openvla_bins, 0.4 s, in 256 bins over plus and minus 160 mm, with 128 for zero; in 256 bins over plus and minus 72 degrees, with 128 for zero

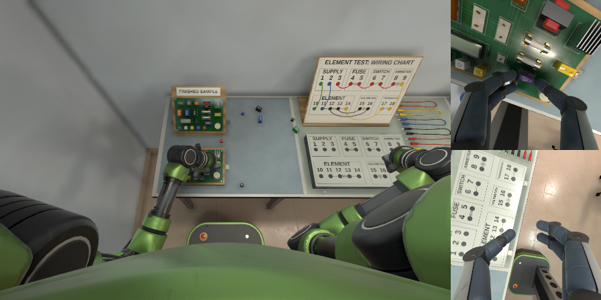R 550 84 672, 43 43 80, 30 77 -57, 34, tips 0 -26 145, 12 25 146, -12 25 146. L -81 97 890, -4 43 90, 95 -27 17, 29, tips 0 24 145, 12 -23 146, -12 -22 146. Base. Head 0 65. Camera 851, 0 -42 -91

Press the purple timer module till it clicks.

128 128 128 128 128 128 68 128 128 128 128 128 128 128 128 128 123 122 116 126 124 130 61 128 128 128 128 128 128 128 128 128 128 128 128 128 128
